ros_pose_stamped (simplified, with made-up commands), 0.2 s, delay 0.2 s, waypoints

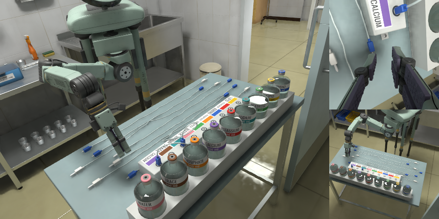R 801 -102 128, 37 24 -90, 89 19 42, 26. Base. Camera 1464 -99 666, -82 21 -53, 31 94 -12
pose: {position: {x: 0.8009, y: -0.1020, z: 0.1275}, orientation: {x: 0.597, y: 0.769, z: 0.216, w: 0.076}}
gripper: {position: 0.0259}
base: {forward: 0.0000, left: 0.0000, turn_left: 0.000}

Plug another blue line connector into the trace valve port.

pose: {position: {x: 0.7960, y: -0.0928, z: 0.1014}, orientation: {x: 0.569, y: 0.804, z: 0.146, w: 0.087}}
base: {forward: -0.0003, left: -0.0001, turn_left: 0.000}
